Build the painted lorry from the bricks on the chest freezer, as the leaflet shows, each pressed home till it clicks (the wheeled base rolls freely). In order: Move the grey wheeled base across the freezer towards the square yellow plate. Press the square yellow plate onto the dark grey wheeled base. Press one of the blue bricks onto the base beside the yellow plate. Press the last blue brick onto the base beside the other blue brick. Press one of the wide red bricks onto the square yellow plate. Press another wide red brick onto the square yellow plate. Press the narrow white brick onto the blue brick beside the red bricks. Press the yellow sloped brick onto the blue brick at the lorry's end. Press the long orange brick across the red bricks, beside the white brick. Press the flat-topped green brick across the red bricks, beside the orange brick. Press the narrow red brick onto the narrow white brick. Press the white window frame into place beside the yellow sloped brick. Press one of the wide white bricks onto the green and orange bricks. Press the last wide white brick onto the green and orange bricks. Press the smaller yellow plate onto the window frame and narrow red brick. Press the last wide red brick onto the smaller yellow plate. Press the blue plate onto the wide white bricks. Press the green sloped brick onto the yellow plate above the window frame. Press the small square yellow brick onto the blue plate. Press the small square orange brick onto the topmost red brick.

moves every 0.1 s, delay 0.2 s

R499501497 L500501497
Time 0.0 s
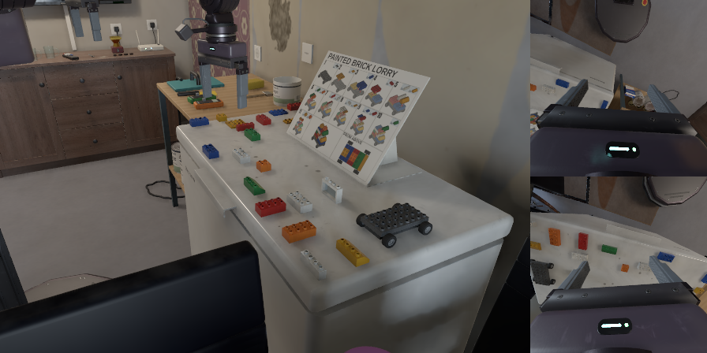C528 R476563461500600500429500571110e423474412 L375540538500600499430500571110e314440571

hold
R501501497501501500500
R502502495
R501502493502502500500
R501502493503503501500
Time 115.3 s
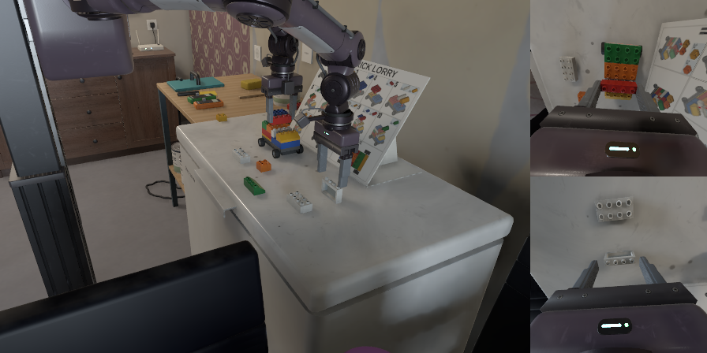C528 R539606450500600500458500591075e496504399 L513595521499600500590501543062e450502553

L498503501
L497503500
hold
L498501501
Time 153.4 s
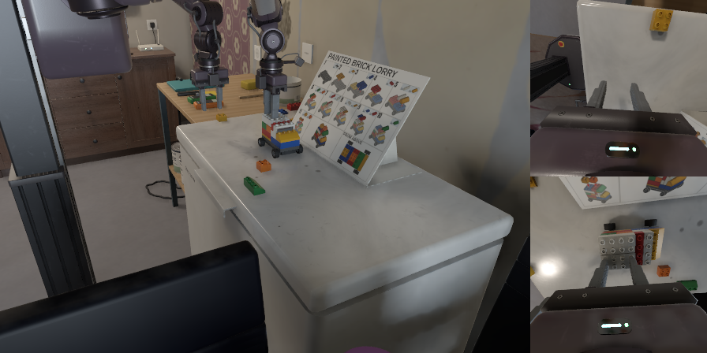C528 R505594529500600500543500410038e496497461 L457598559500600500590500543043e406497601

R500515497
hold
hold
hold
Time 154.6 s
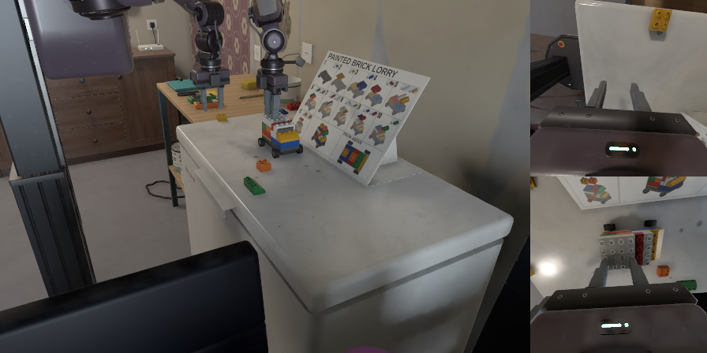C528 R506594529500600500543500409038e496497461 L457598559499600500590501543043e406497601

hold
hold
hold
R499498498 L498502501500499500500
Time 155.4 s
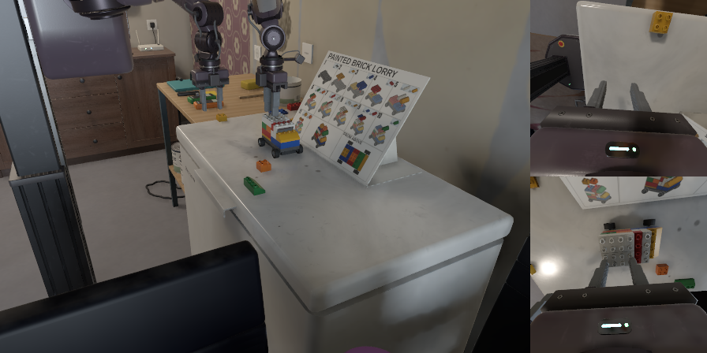C528 R505591529500600500543500410038e496495460 L457599561499600500589501545043e405497601

R491498451500511500500 L488512552501486499500e468503509
R489501441500512500500 L486512557501484500500e470504507
R489501436500513500500 L487511559500483500500e472510505
R488501434500514500500 L486509561500483500500
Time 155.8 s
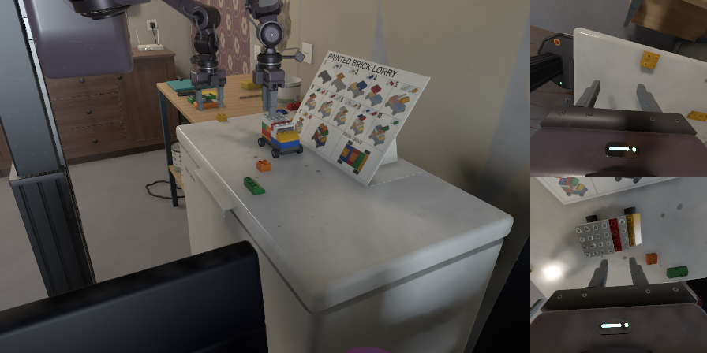C528 R503588515500600500532500405038e500492446 L453603578500600500581500559074e394499605

R487502435500514500500 L486506561501484500500
R488502436500514501500e489500439 L487502561501484500500
R489505438499513501500e484500443 L487502560500484500500
R491508448499511500500 L487501558500484500500
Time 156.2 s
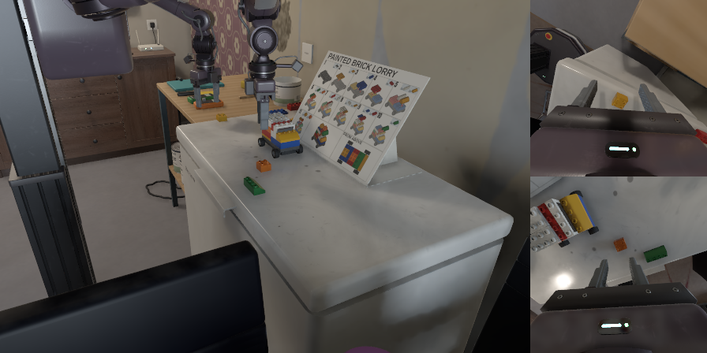C528 R499588491501600501515501401038e501493418 L447607602500600499566501575076e382502607

R492510460499508500500 L487501555501484500500
R495508475500505500500 L490500547501487500500e510498499
R498506488 L493501535501491500500
R499504495 L496500521501495500500
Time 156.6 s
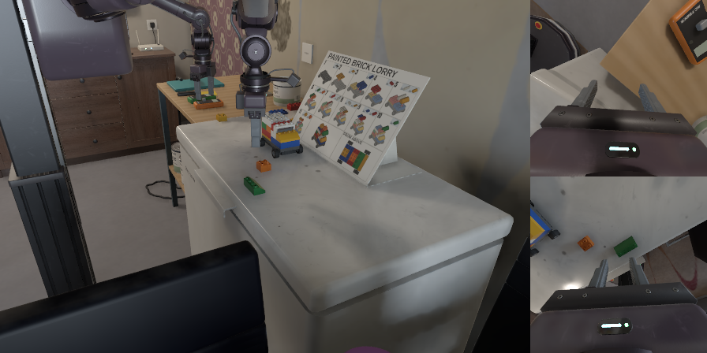C528 R494590465500600500495500400038e494495396 L441607631500600499543501590076e380504607

R500502498499501500500 L497501509500497500500
L499500502
R499500499500500500500
L500500498501500500500
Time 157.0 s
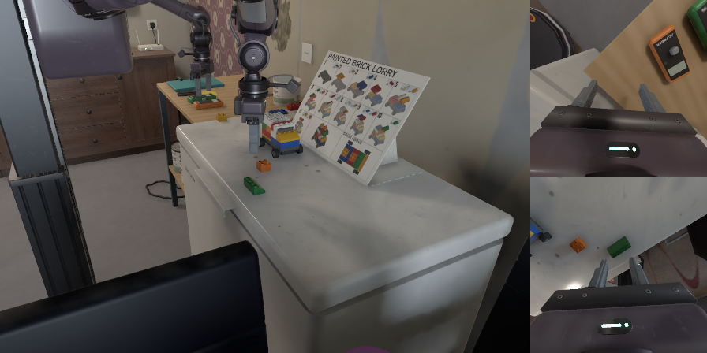C528 R494592462500600500493500400038e492496393 L439607642500600499534501594076e383504607

hold
L499500499
hold
hold
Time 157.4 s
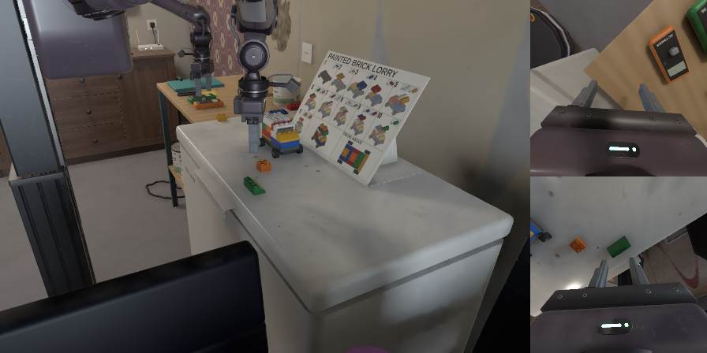C528 R494592462500600500493500400038e492496393 L439607642500600500533500594076e383504607

R500502499
hold
hold
hold
B500501497
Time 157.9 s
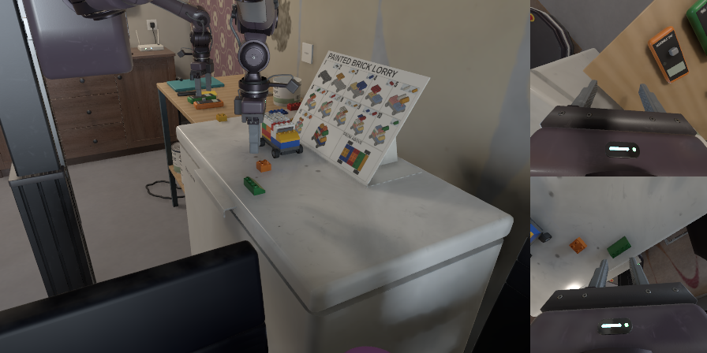C528 R494592462500600500493500400038e492496394 L439607642500600500533500594076e383504607

B499503489
B497507478
B496511467
L499500499 B495514456
B494517447
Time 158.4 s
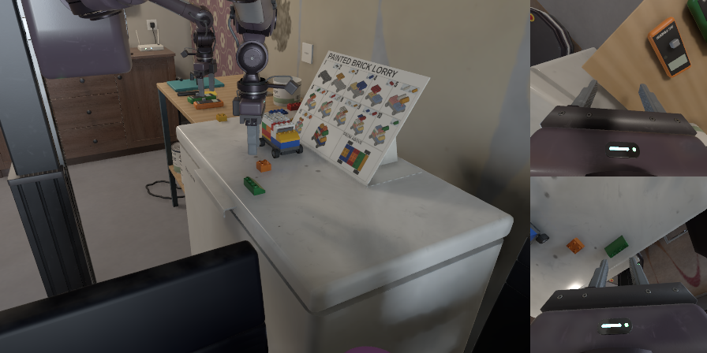C528 R493592460500600500490500400038e488496391 L442607642500600500536500593076e386504608

B494519439
B493521433
B493523427
B492524425
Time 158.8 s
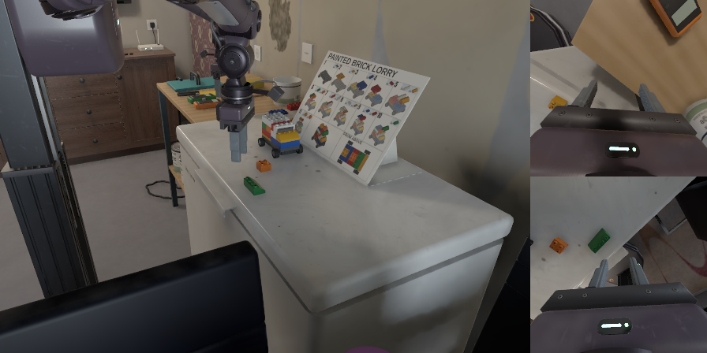C528 R484592448500600500474500403038e469496382 L463607636500600500551500586076e402504612

B492525423
B492525424
B493524426
B494522429
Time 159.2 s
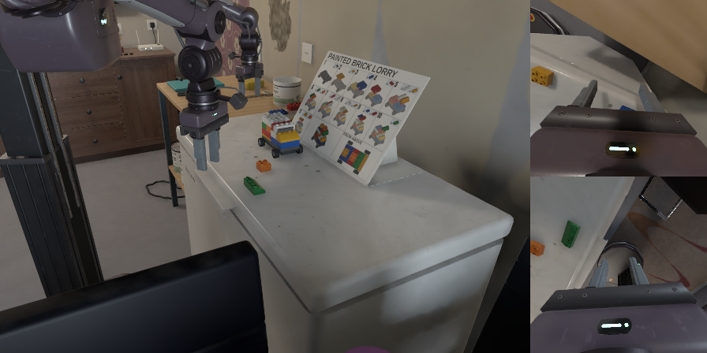C528 R466591437501600499453500412038e439496373 L489607624500600499569500572076e427504613

B494520435
B494518443
B494515452
B495513461
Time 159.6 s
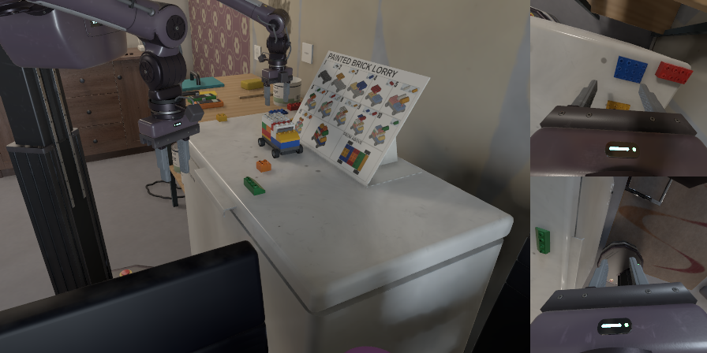C528 R453592427500600500436500423038e408496372 L512607606500600500582500557076e451504607

B497509471
B498505482
hold
hold
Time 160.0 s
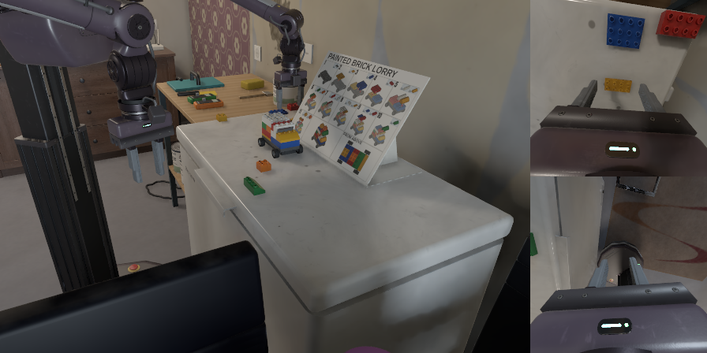C528 R440591424501600499426500433038e391496375 L525607592500600500589500545076e462504603

hold
hold
hold
hold
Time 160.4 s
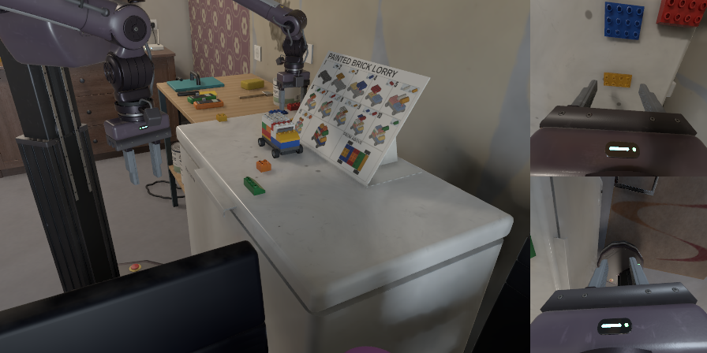C528 R439592423500600500425500434038e389496375 L526607590500600500590500544076e463504603

hold
hold
hold
hold
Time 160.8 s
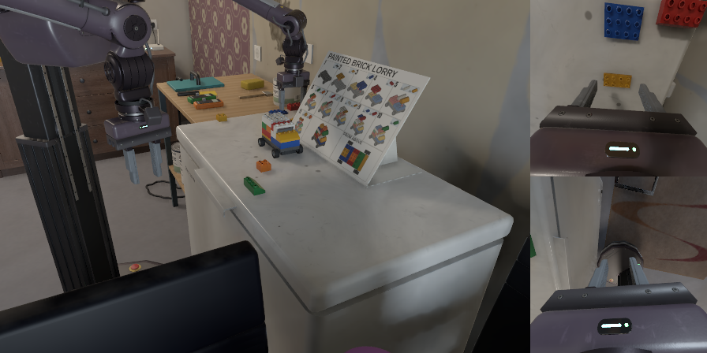C528 R439592423500600500425500434038e390496375 L526607591500600500590500544076e463504602

R500502498 L501507497
L501513494
L502519493
L502522493
L501520496
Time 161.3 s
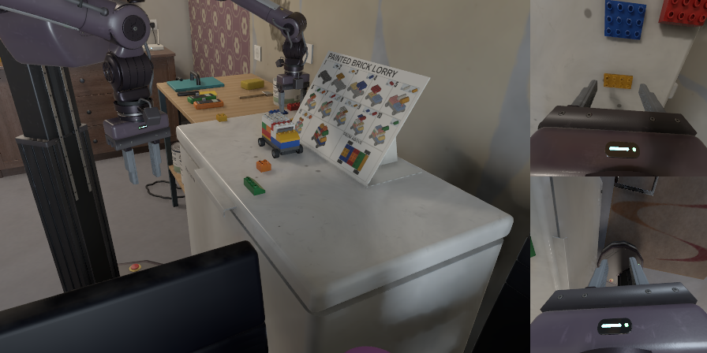C528 R439592423500600500425500434038e389496375 L526610590500600500590500544076e464505602

L501515498500501500475
L501510499
L500506499
L500503498
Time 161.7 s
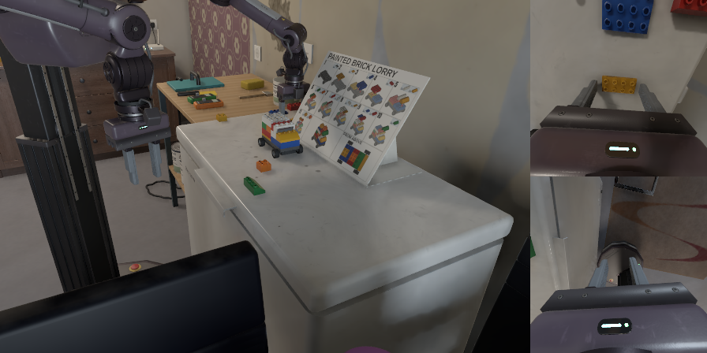C528 R439592423500600500425500434038e389496375 L527618588500600500590500543076e466508599

hold
hold
hold
L501502499
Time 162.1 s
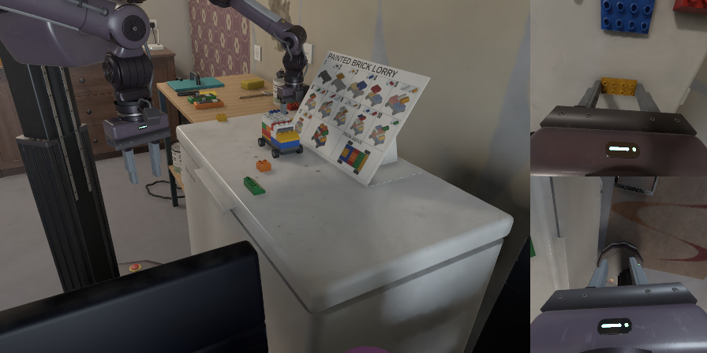C528 R439592423500600500425500434038e389496375 L526619588500600500590500543062e466509598

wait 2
L500498499
L499492497
L491480491
L479470482
L463467466
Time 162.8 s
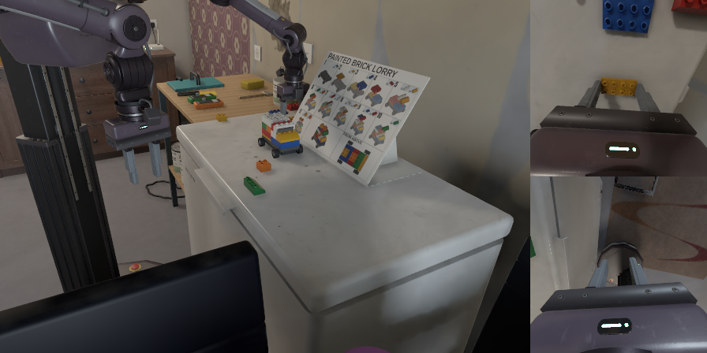C528 R439592423500600500425500434038e389496375 L526616588500600500590500543062e466508599

L449470452e473487527
L444475443
R502502498 L447481439
L458484440
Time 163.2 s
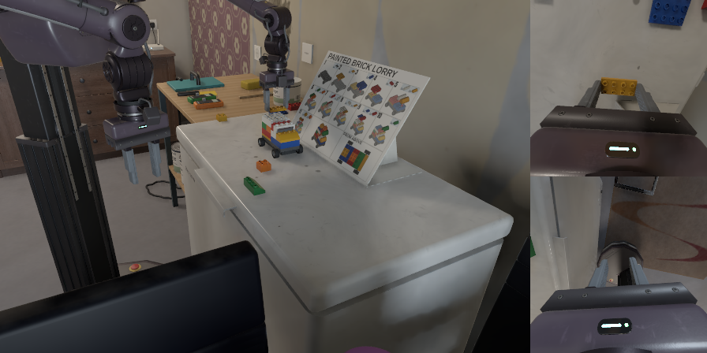C528 R439592423500600500425500434038e389496375 L508602572501600500590499543062e457502609

L469484443e510494489
L482484448e515492483
L494485452500501501500e517492479
L507490456e518491475
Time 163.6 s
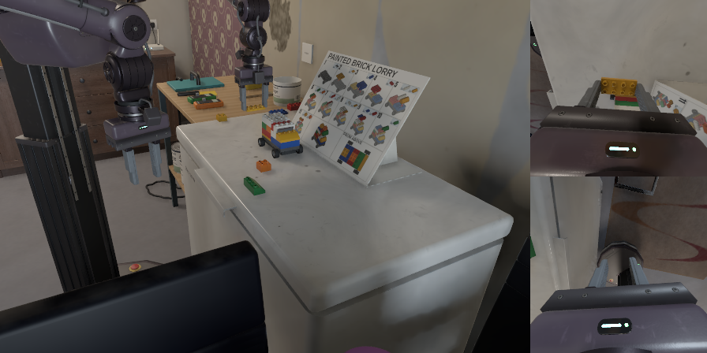C528 R439592423500600500425500434038e389496375 L492594550501600500590499543062e460500606

L520495459e517488473
L533500465e515489471
L542504470e513495472
L543508477e510501477
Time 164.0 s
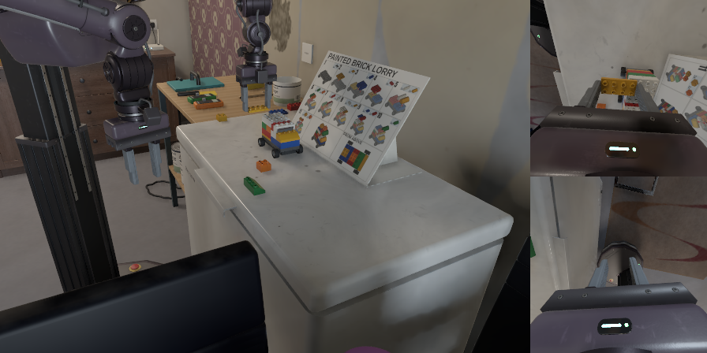C528 R439592423500600500425500434038e390496375 L496589529500600500591500542062e471496591

L538510483e507503482
L526509491
L513507496
L505506498
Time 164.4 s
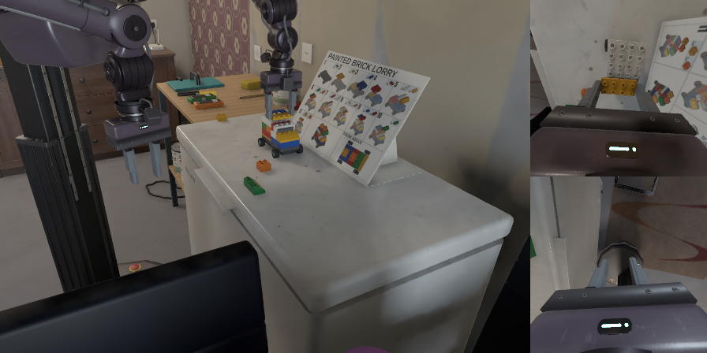C528 R439592423500600500425500434038e390496375 L513592520499600500591501542062e477495575

L502505498
L501504499
L501503499
hold
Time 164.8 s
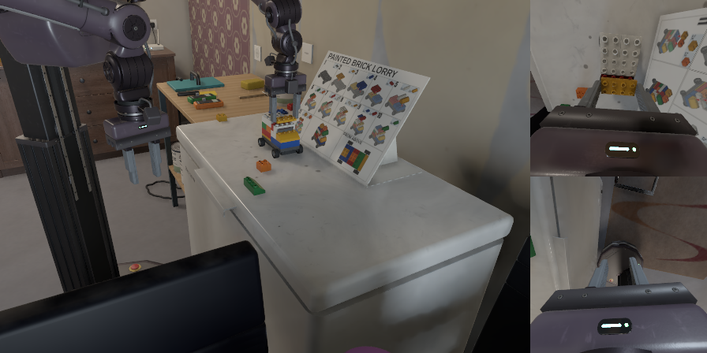C528 R439592423500600500425500434038e389496375 L515594520500600500591500542062e478497573

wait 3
L502502498
L503503498
hold
hold
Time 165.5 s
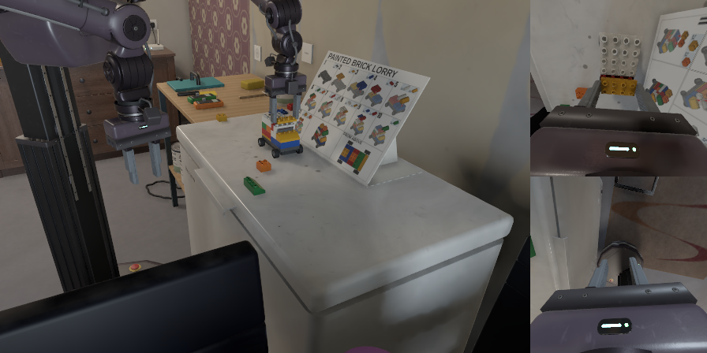C528 R439592423500600500425500434038e389496375 L515594520500600500591500542062e478497573

L501501498
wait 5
L498502500
L496502500
L497502500
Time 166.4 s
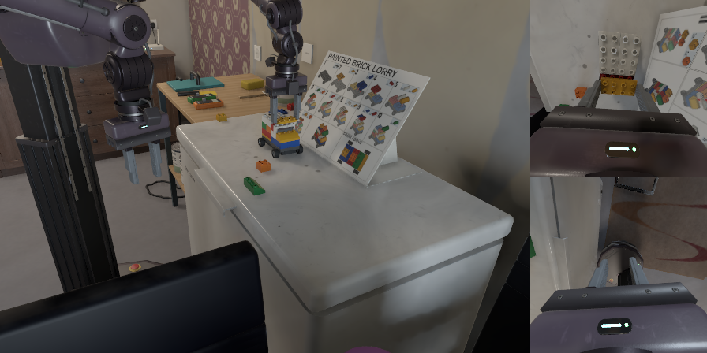C528 R439592423500600500425500434038e390496375 L515594520500600500591500542062e478497572

hold
hold
hold
hold
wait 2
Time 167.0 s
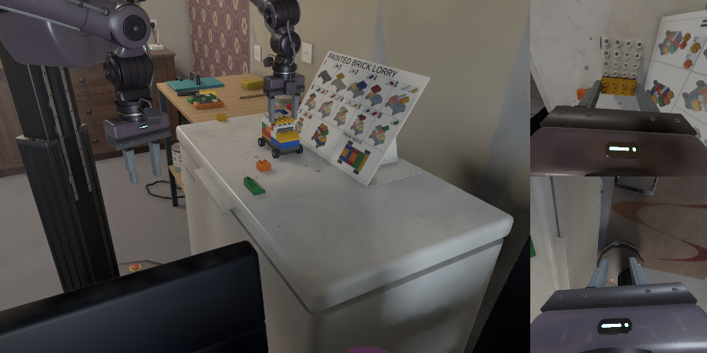C528 R439592423500600500425500434038e389496375 L514594520500600500591500542062e478497573

hold
L502502498500501500500
hold
L501503499
hold
L500502500
L500502500
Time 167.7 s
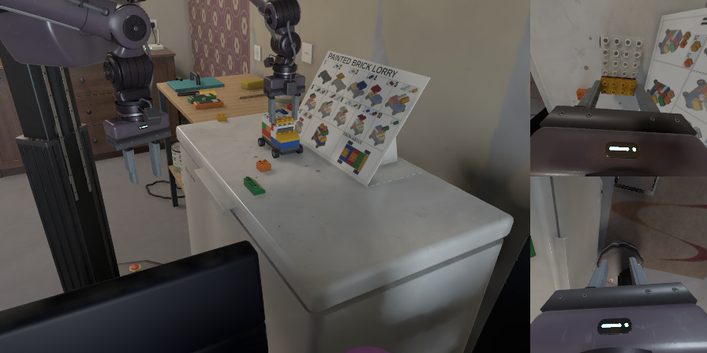C528 R439592423500600500425500434038e389496375 L514595520500600500591500542062e478497573

L501503499
hold
L501504499
L501506499
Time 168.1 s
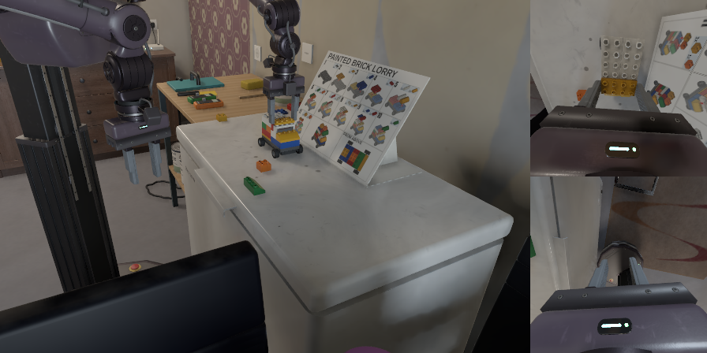C528 R439592423500600500425500434038e389496375 L514595520500600500591500542062e478497574

L501508499
L501510499
L501512500
L501513500
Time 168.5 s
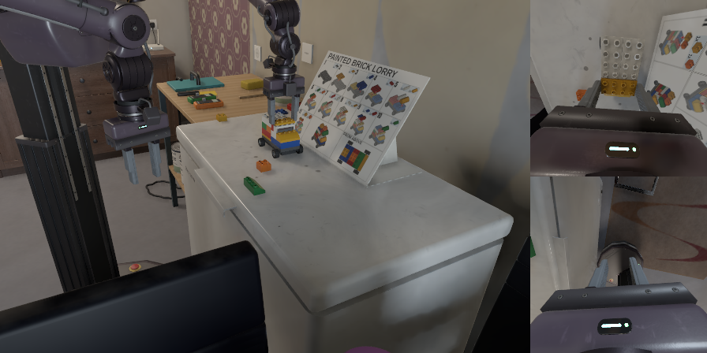C528 R439592423500600500425500434038e390496375 L514595520500600499591500542062e478498574

L501513500
L500513500
L500514501
hold
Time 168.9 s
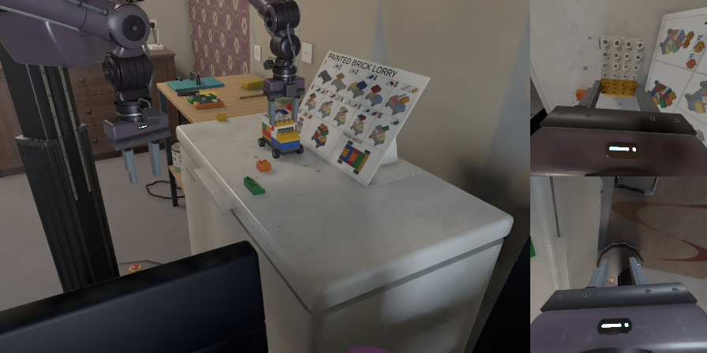C528 R439592423500600500425500434038e390496375 L514596520500600499591500542062e478498573

hold
L500508501
L500504501
L501502500
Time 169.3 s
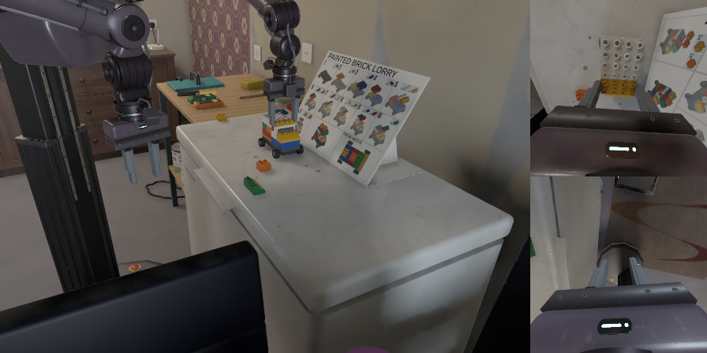C528 R439592423500600500425500434038e390496375 L514596520500600499591500542062e478498573

L501502500501500500513
hold
L501501499
hold
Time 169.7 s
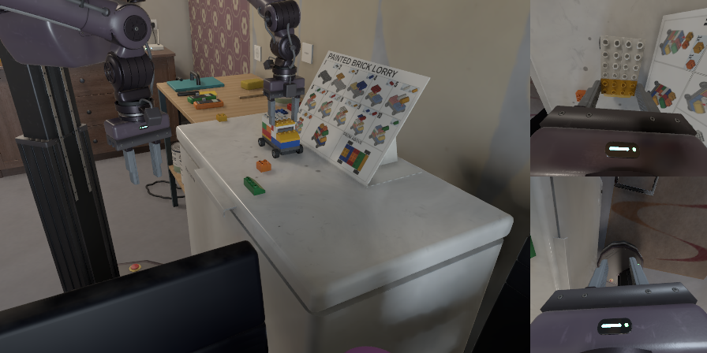C528 R439592423500600500425500434038e390496375 L514596520500600500591500542062e478498574

hold
hold
hold
hold
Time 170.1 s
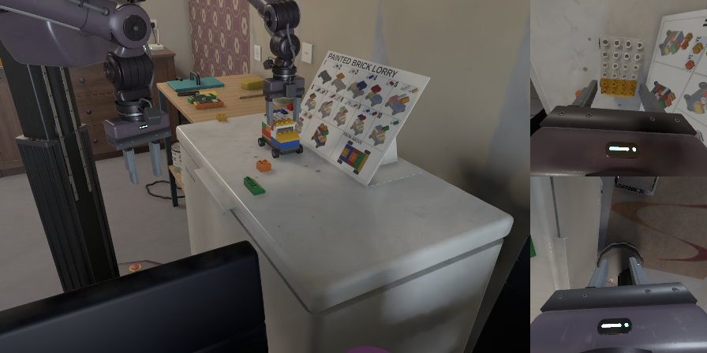C528 R439592423500600500425500434038e390496375 L514596520500600500591500542075e478498574

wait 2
L501498499
L501494501
L500487507
L498483515
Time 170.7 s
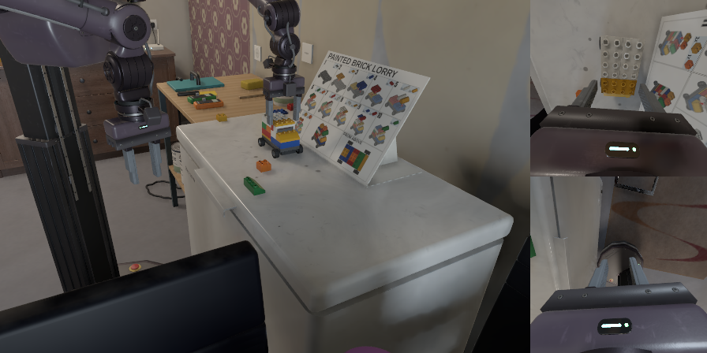C528 R439592423500600500425500434038e389496375 L514595520500600500591500542075e478498574

L497487528e486490535
L497494540e481493543
L499499549e477497546
L501501554
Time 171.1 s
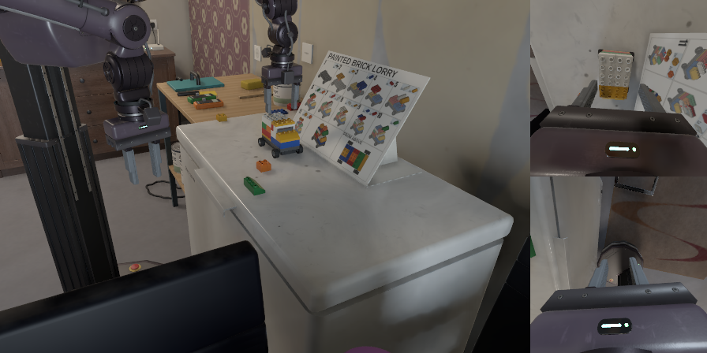C528 R439592423500600500425500434038e389496375 L513589528500600500591499542075e475494581

L503502556500499501500
L505502557
L509502558
L511502559
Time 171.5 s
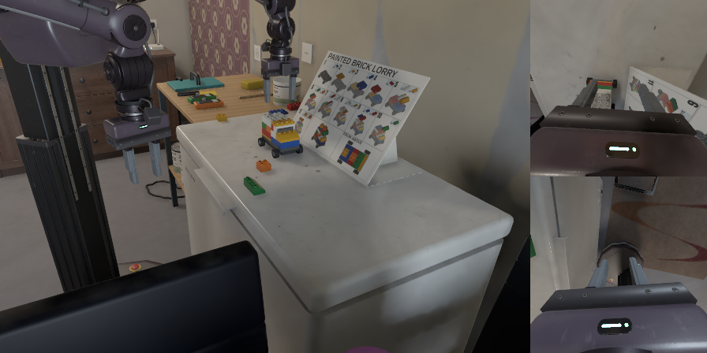C528 R439592423500600500425500434038e389496375 L513589555500600499590500543075e466494598

L514506561e478502522
L517512563
L520520563
L522528564
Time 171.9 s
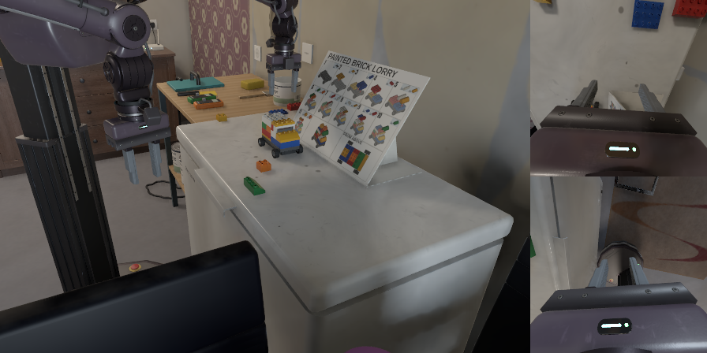C528 R439592423500600500425500434038e389497375 L516590578500600500590501543075e457496608

L523531560501499500500
L523531556
L521526547
L517521535e519531473
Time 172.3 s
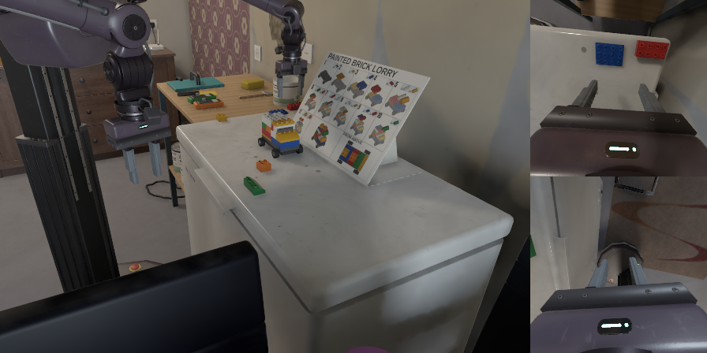C528 R439592423500600499425500434038e389497375 L526602610499600499590501543075e459500607

L513517525e518534470
L507513515
L505506506
L502503501
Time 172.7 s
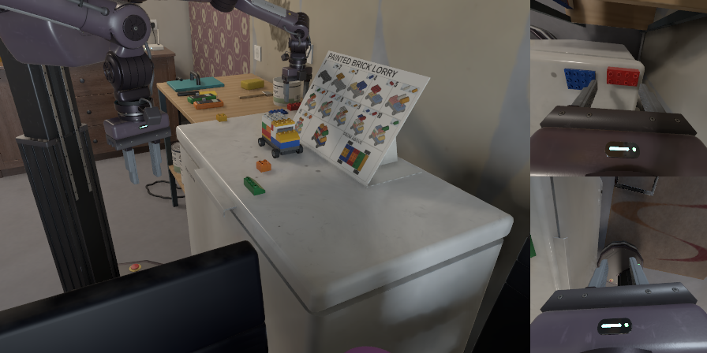C528 R439592423500600500425500434038e389496375 L533610626499600500590501543075e468512595

hold
hold
hold
hold
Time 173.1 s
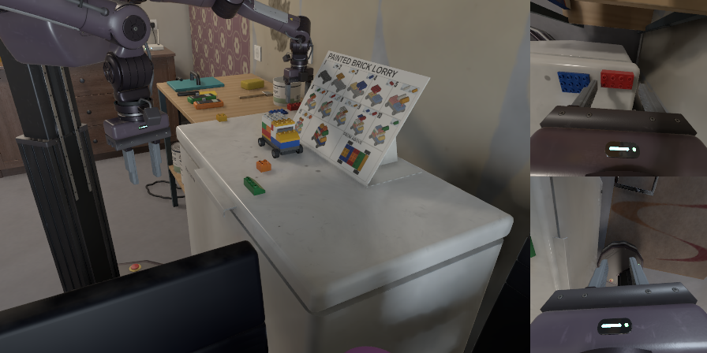C528 R439592423500600500425500434038e389496375 L534611627499600500590501543075e471517589

L498500497
L497500496
L497500497
hold
hold
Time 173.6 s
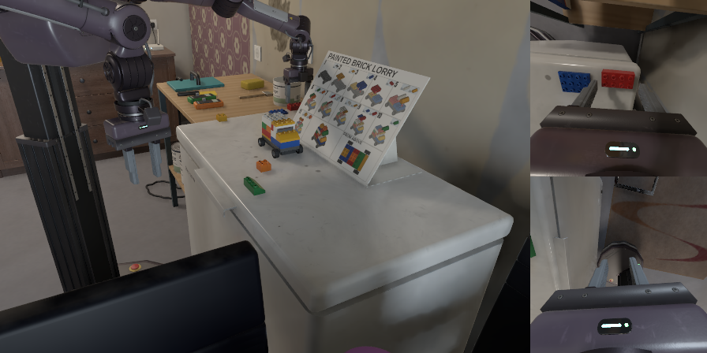C528 R439592423500600500425500434038e389496375 L534611627499600500590501543075e470516590

hold
L497504498
L496507499500500499500
L496511499
L496512499
